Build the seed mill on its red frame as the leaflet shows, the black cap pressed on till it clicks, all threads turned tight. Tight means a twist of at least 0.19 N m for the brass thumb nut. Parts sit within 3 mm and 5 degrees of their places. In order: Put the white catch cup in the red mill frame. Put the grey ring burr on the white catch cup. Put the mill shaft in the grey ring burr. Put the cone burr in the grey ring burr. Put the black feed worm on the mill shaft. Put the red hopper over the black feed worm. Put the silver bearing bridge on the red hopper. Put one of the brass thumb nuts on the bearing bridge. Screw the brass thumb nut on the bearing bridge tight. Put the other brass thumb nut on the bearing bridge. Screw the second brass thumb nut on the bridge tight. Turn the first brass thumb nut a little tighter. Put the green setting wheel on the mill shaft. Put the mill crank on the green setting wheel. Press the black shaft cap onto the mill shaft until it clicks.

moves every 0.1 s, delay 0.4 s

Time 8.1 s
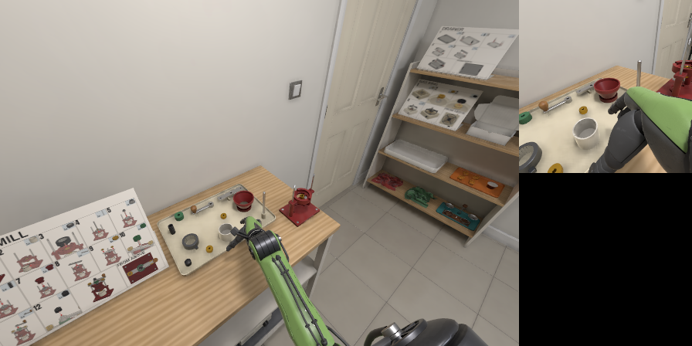C537 R481659368439577521532500595072t515488623i516606624m506544574r490540566e538641271

hold
R500499501t500501500i500499500
R496502513t500509501i500491501
R492505525500501500500t500512501i500489501
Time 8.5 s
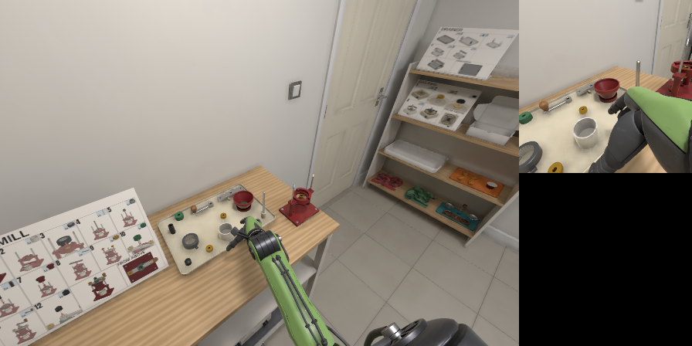C537 R481659368439577521532500595072t515488623i516606624m506544574r490540566e538641271

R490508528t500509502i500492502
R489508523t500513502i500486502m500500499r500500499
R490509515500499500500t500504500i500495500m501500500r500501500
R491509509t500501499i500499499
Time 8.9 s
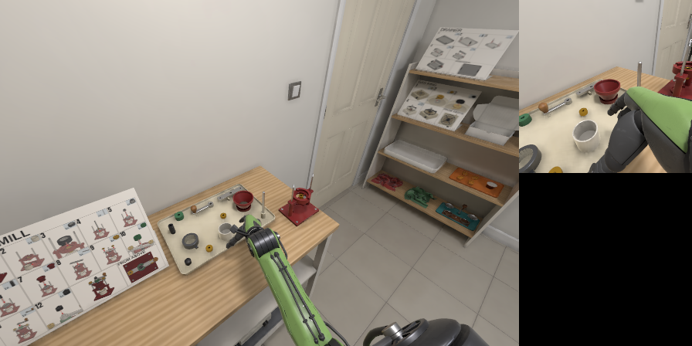C537 R480659373439576521532500595064t515493624i516600625m506544574r490540566e537640274

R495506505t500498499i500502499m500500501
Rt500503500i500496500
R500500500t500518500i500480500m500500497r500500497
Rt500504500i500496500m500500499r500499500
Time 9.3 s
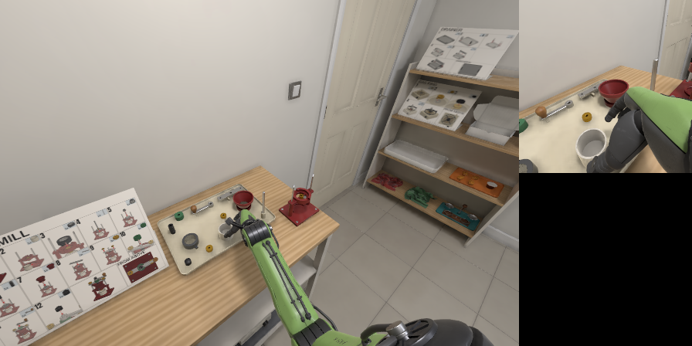C537 R475663381439577521532500595047t515504625i516588626m506544574r490540566e531638282

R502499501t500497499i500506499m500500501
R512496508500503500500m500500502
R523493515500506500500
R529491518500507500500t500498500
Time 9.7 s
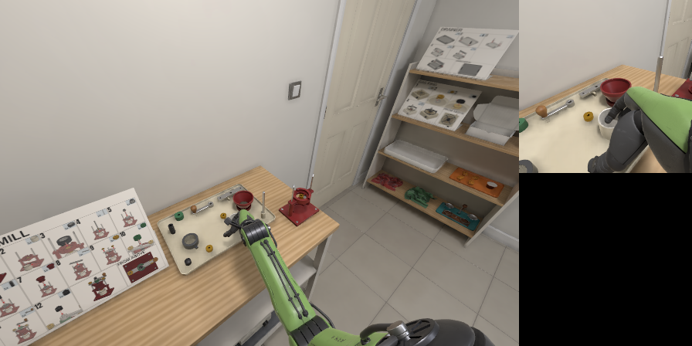C537 R474665382439576520532500595035t515512625i515579626m506544573r490541565e530637283

R529490517500507500500
R525490514500507500500
R521491512500506500500
R513495508
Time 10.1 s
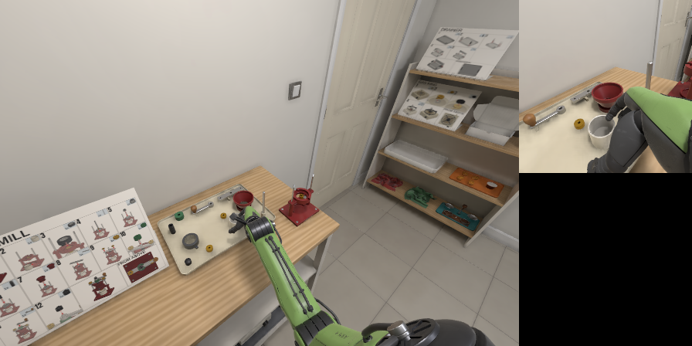C537 R481663386440576524537500593047t515505624i516589625m506544574r490540566e533637285

hold
R501500500
hold
R499501500
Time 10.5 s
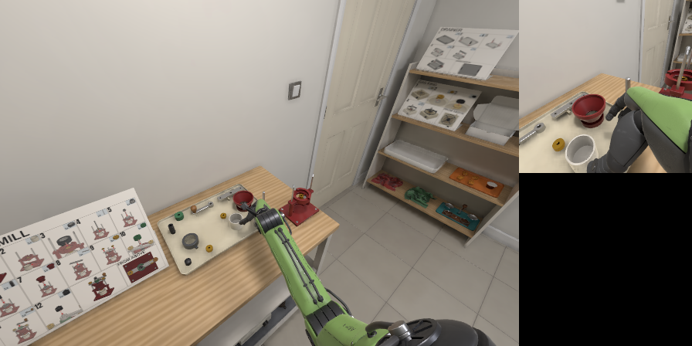C537 R491659392442576529546500589048t515504624i516589625m506544574r490540566e539635289

R493506501500498500500
R486510503500497500500
R485512504500497500500
R489511503500498500500
R495507501500499500500
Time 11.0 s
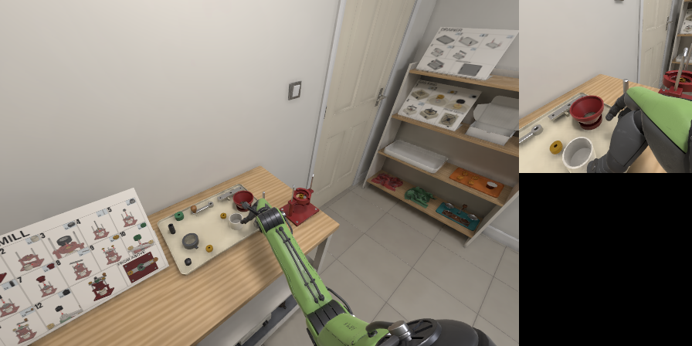C537 R491659392443576529546500589048t515504624i516589625m506544574r490540566e540634290

hold
hold
hold
R494507502500499500500
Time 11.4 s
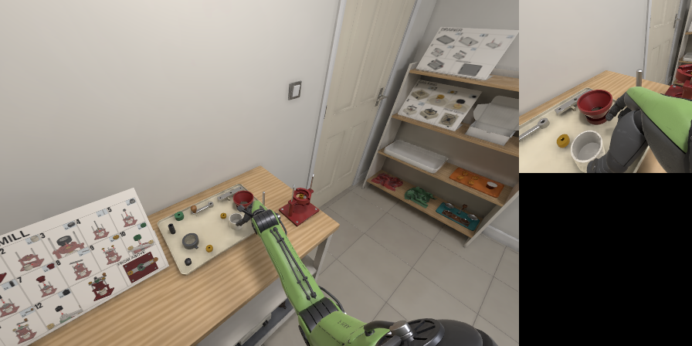C537 R486664393442577527542500591048t515504624i516589625m506544574r490540566e535634291

R488514505500497500500
R486516506500497500500
R488515505500498500500
R490512503500498500500
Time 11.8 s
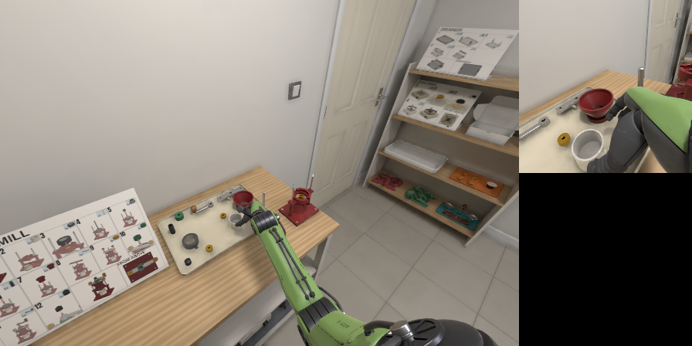C537 R485664394441576527542500591048t515504624i516589625m506544574r490540566e535634291

R492509502
R496505502500499500500
hold
hold
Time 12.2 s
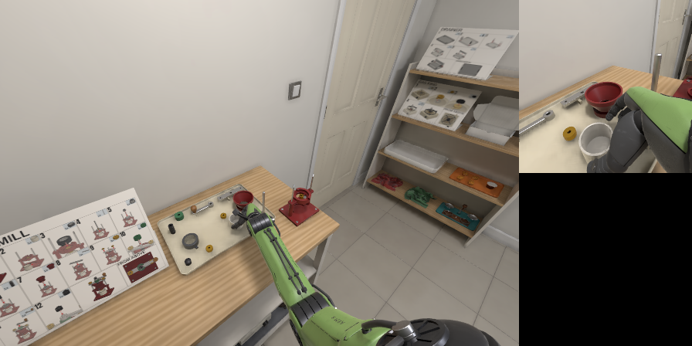C537 R480670396441577525539500592048t515504624i516589625m506544574r490540566e530632293

R498505500
R497506501m499500502
Rm499500503
hold
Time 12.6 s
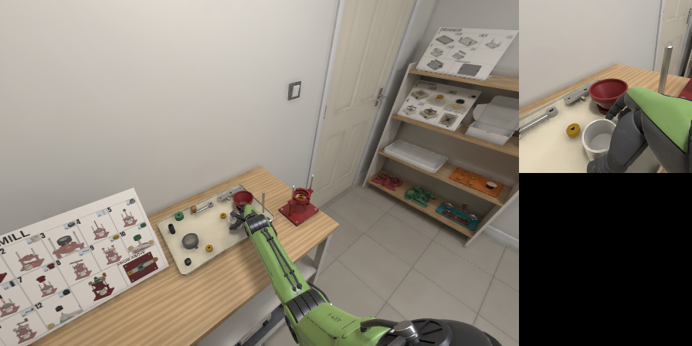C537 R478672397440576524537500593048t515504624i516589625m507543573r490540566e528632295

Rm500500504
Rm500501505
Rt500505500i500494500m500500504
Ri500493500m500501503
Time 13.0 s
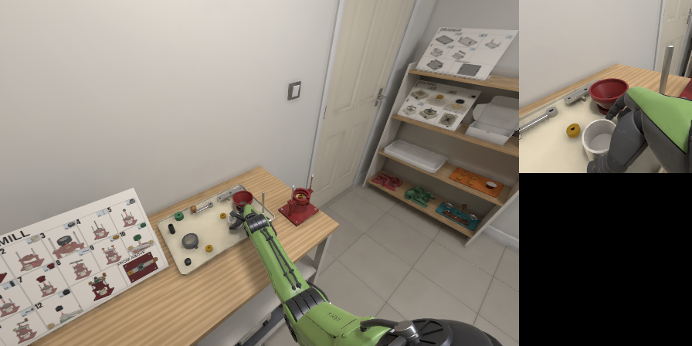C537 R478673397440576524537500593047t515504624i516589625m506543572r490540566e528631295

Rt500505500i500493500
Rt500505500i500494500
Rt500499500i500494500m500500503
Rt500499500
Ri500496500
Rt500503500i500498500
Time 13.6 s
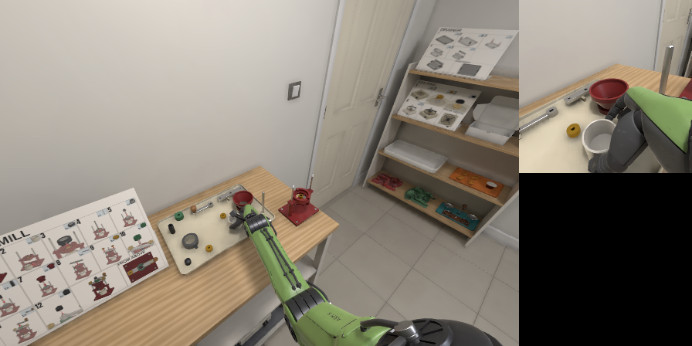C537 R478672397440576524537500593040t515508624i516583625m506543572r490540566e528631295

Rt500509500i500493500m500500501r500501498
Rt501515499i501487498m500500498r500500497
R498504499t500517499i501485498m500500497
R498497499t501518498i502484497m500500497r500500497
R499488499m500500497r500500497
R504479499500501500500m500500497
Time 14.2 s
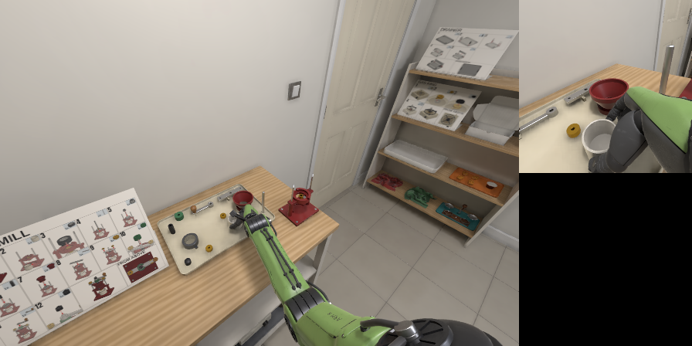C537 R478673397440576524537500593036t515509624i515577625m506543571r490540565e528631295

R513475497500503500500i501483497m500500497r500500497
R525477494500505500500
R533480491500507500500m500501497r500501497
R536483487500507500500
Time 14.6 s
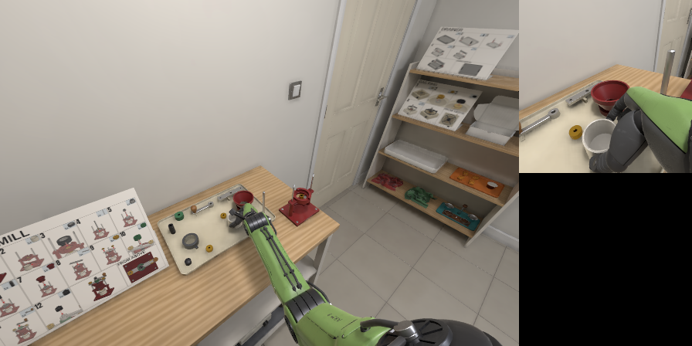C537 R478669396440577524537500593035t515510624i516576625m506544567r490540561e528631294

R535484484500507500500
R532486483500506500500r500501498
R528487484500506500500
R523488485500505500500
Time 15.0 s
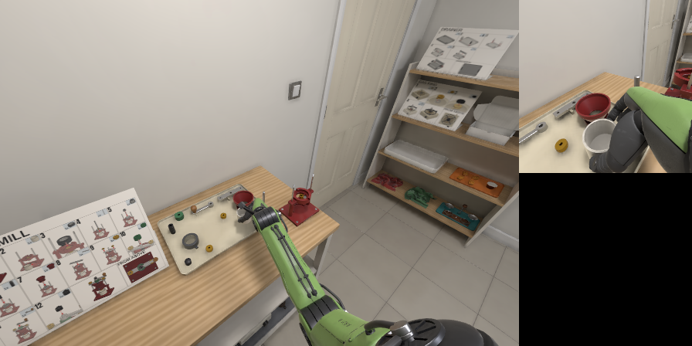C537 R489660394442577529545500589035t515510624i515576625m506544564r490541558e536634291

R517489486500503500500
R509494491
R503498497500500500500
R500500500500500500500
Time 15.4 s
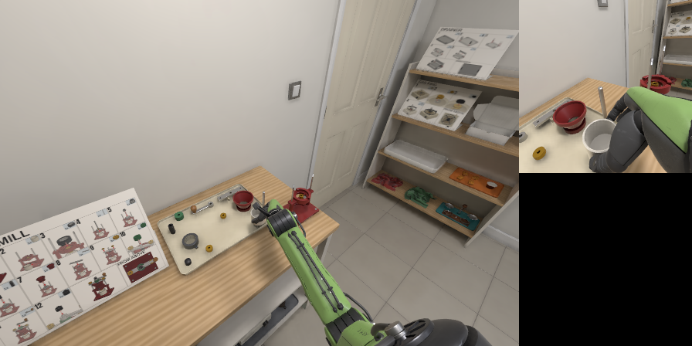C537 R503654387445577534553500585035t515510624i515576625m506545563r490542556e549635286

hold
B500500499
B500500490
B500500478
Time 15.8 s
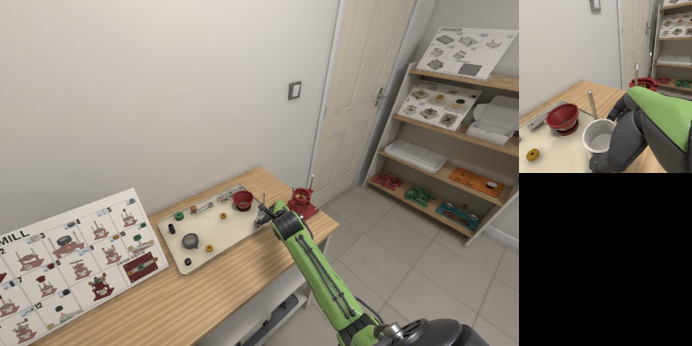C537 R507652384446577535555500584035t515510624i515576625m506545563r490542556e555635283

B500500472
B500500480
hold
hold
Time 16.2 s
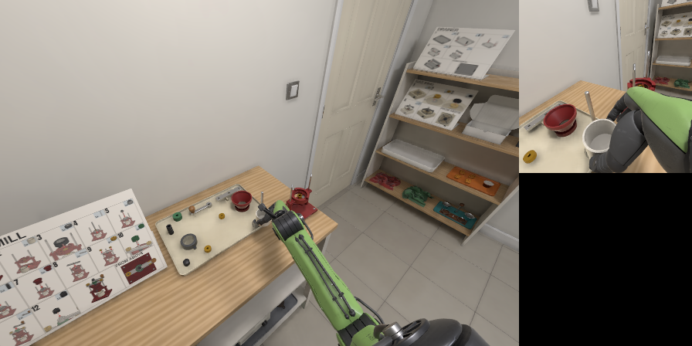C537 R507652384446577535555500584035t515510624i515576625m506545563r490542556e555635284

R501501501 B500500500
R513506505500503500500
R526512510499506500500
R535516514499508500500
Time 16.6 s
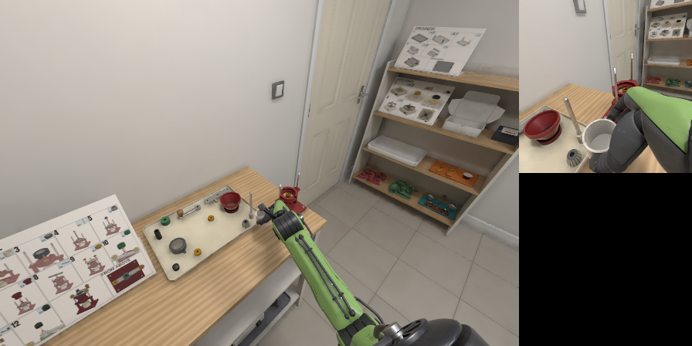C537 R506652384446576535555500584035t515510624i515576625m506545563r490542556e555635283

R540517515500509499500
R543515515500509499500
R544513514500509499500
R544511514501509500500
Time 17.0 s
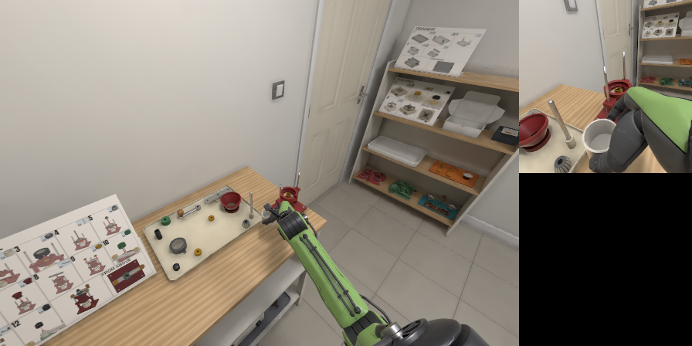C537 R514655387448577538560500580035t515510624i515576625m506545563r490542556e558634284

R542510514501508500500
R537509516501507499500
R528509518501505499500
R511510520501501500500
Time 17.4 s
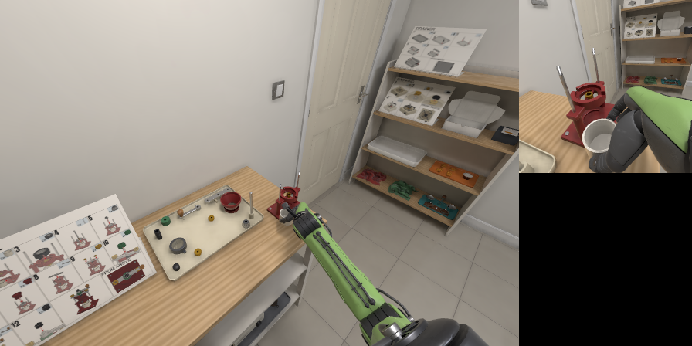C537 R532662393454577544569500572035t515510624i515576625m506545563r490542556e567630286

R496511519500498500500t500516499r500501500
R489509516500497500500
R490507512
R495504507500499500500
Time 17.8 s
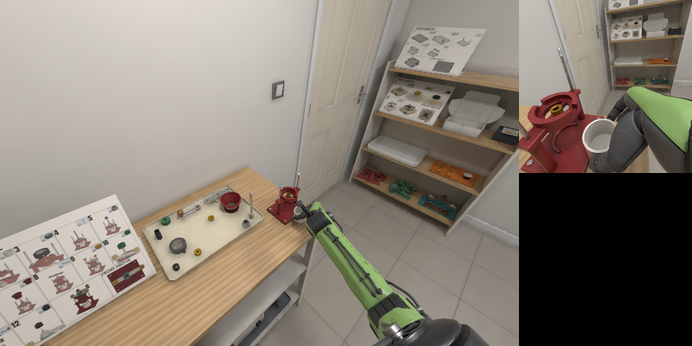C537 R546667401458577549575499566035t515511624i515576625m506545563r490542556e571626290

hold
hold
R496503506500499499500
R491504511500498499500
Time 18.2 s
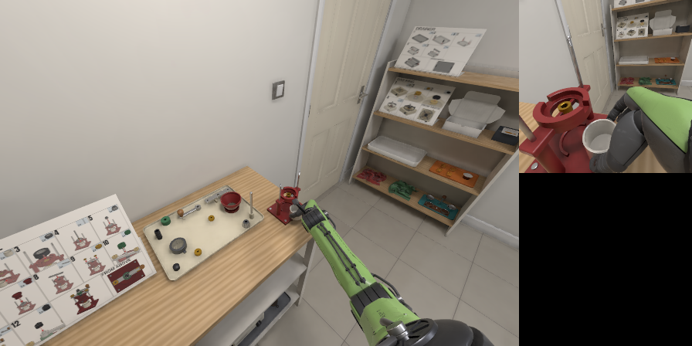C537 R542671407456576548573499568036t514510624i515576625m506545563r490543556e564627295

R489505513500498499500
R490505513500498500500
R492506510
R495507507499499499500
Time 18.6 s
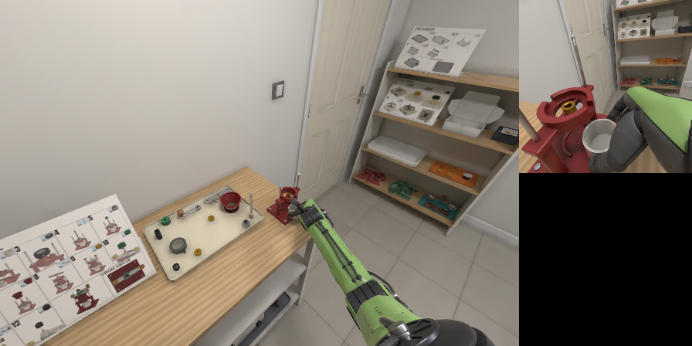C537 R540671409456576547572498569036t515510624i515576625m506545563r490543556e562626297

R498506504
R500506502
hold
hold
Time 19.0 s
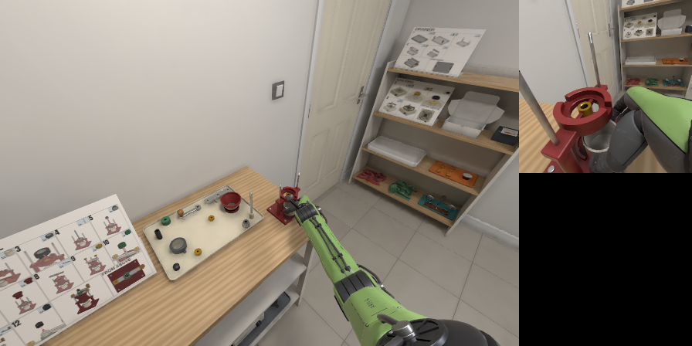C537 R536671414455576547570498571036t515510624i515576625m506545563r490543556e556625302

R500501501500500500500
Rt499518498
hold
hold
hold
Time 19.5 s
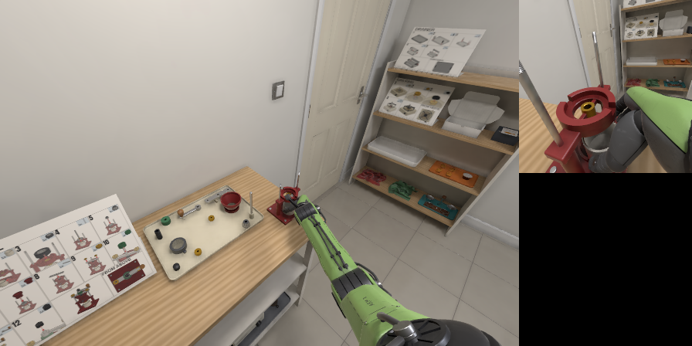C537 R535671415455576546570498572036t516510624i515576625m506545563r490543556e555625303

R500500501
hold
hold
hold
hold
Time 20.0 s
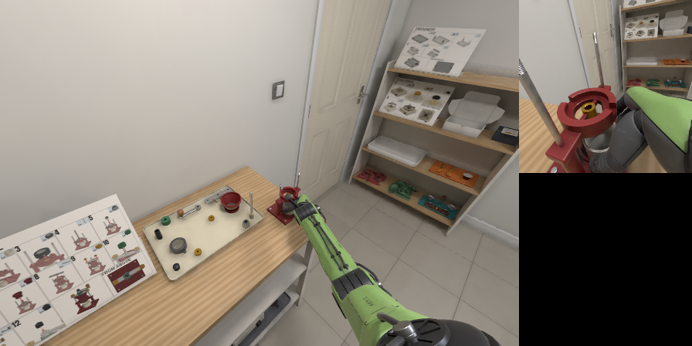C537 R535671415455576546570498572035t515510624i515576625m506545563r490543556e555625303

R500500500
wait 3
Rt500511499i501489498
Rt500503500i500497500
Rt500499500i500501500
Rt500498500i500502500
Rt500497500i500503500
Rt500495500i500507500m500500501r500500501
Ri500508500m500499505r500499505
Rt501500500i500506500m500498507r500497506
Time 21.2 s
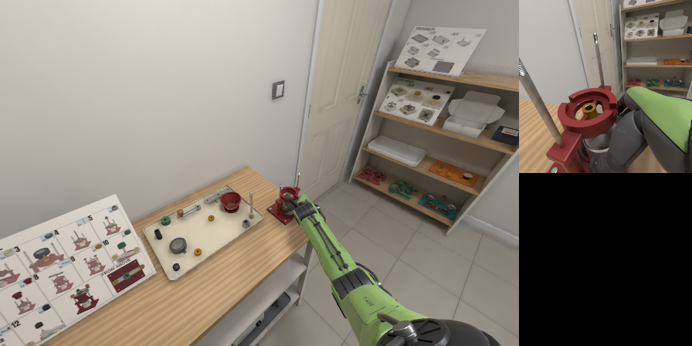C537 R535671415455576546570498572038t514509624i515578625m506545563r490543556e555624303

R502500498500501500500i500502500m500499507r500498507
R509503491499503501500m500500506r500499505
R515506486498504501500t500502500m500501504r500500504
R515504486498504500500
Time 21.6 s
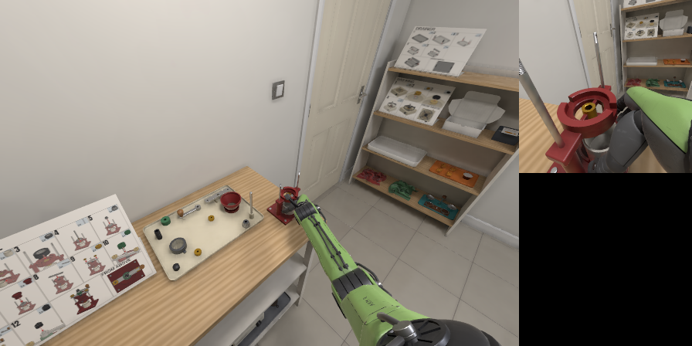C537 R535671414455576546570498572045t514504624i515585625m506544566r490542559e555624302

R511501489499503500500m500500502
Rm500500501
hold
hold
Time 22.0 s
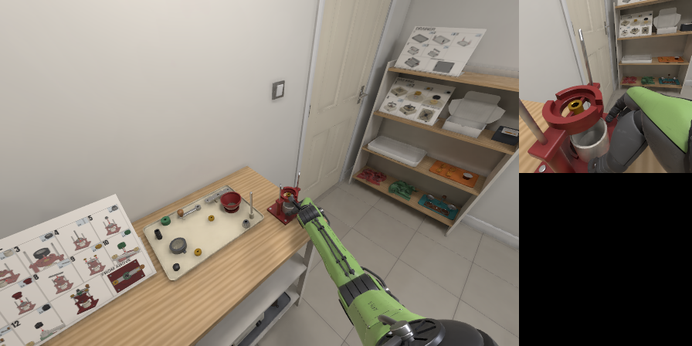C537 R540672411456577547573500569043t515507624i515586625m506543573r490540565e558625300

hold
Rt500506500i500494500
Rt500512500i500488500
Ri500488500
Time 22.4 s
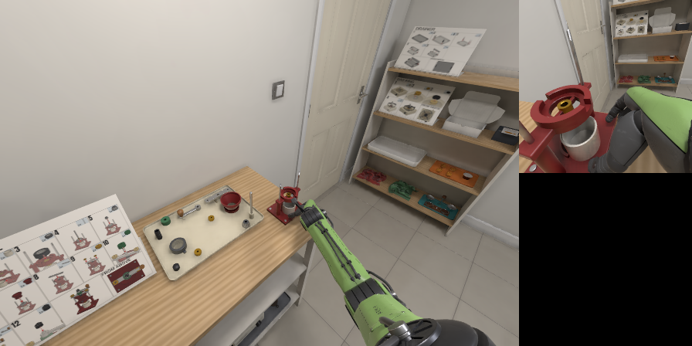C537 R542672409457577547574500568043t515507624i515586625m506543574r490540566e561626297

Rt500510500i501488500
Rt500509500i500495500
Rt500503500i500495500
Rt500502500
hold
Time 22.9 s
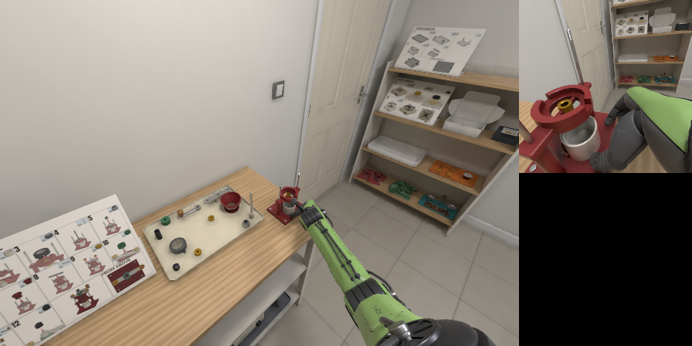C537 R542672409457577547574500568029t515517624i515576625m506544574r490540566e561626297

Rt501506499i501493499m500500499r500500499
Rt500500499i500499500m500500501r500500501
R499499500t500505499i500494499m500500499r500500499
R495498503501499500500t499499500i499502500m500500501r500500501
